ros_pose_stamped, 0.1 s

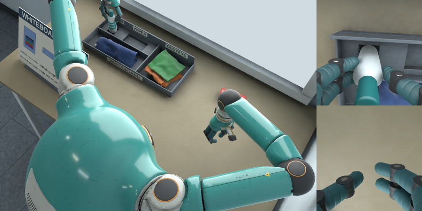R 416 -115 139, 0 -1 -100, -97 26 -1, 15, tips 0 -16 145, 12 15 146, -12 15 147. L 467 646 102, -1 0 -100, 31 -95 0, 28, tips 0 23 145, 12 -21 146, -12 -23 147. Base. Camera -132 -414 1264, 34 40 -85, 79 -62 3
right_pose: {position: {x: 0.4158, y: -0.1153, z: 0.1391}, orientation: {x: 0.609, y: -0.793, z: 0.006, w: 0.002}}
right_gripper: {position: 0.0145}
right_thumb: {thumb_x: 0.0000, thumb_y: -0.0163, thumb_z: 0.1451}
right_index: {index_x: 0.0115, index_y: 0.0153, index_z: 0.1463}
right_middle: {middle_x: -0.0115, middle_y: 0.0155, middle_z: 0.1466}
left_pose: {position: {x: 0.4669, y: 0.6455, z: 0.1020}, orientation: {x: -0.988, y: -0.155, z: 0.004, w: 0.000}}
left_gripper: {position: 0.0279}
left_thumb: {thumb_x: 0.0000, thumb_y: 0.0229, thumb_z: 0.1453}
left_index: {index_x: 0.0115, index_y: -0.0208, index_z: 0.1462}
left_middle: {middle_x: -0.0115, middle_y: -0.0234, middle_z: 0.1470}
base: {forward: 0.0000, left: 0.0000, turn_left: 0.000}

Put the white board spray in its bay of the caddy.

right_pose: {position: {x: 0.4157, y: -0.1154, z: 0.1391}, orientation: {x: 0.609, y: -0.793, z: 0.006, w: 0.002}}
right_gripper: {position: 0.0147}
right_thumb: {thumb_x: 0.0000, thumb_y: -0.0166, thumb_z: 0.1449}
right_index: {index_x: 0.0115, index_y: 0.0159, index_z: 0.1466}
right_middle: {middle_x: -0.0115, middle_y: 0.0155, middle_z: 0.1465}
left_pose: {position: {x: 0.4669, y: 0.6455, z: 0.0990}, orientation: {x: -0.988, y: -0.155, z: 0.004, w: 0.000}}
left_gripper: {position: 0.0132}
left_thumb: {thumb_x: 0.0000, thumb_y: 0.0078, thumb_z: 0.1401}
left_index: {index_x: 0.0115, index_y: -0.0105, index_z: 0.1429}
left_middle: {middle_x: -0.0115, middle_y: -0.0099, middle_z: 0.1426}
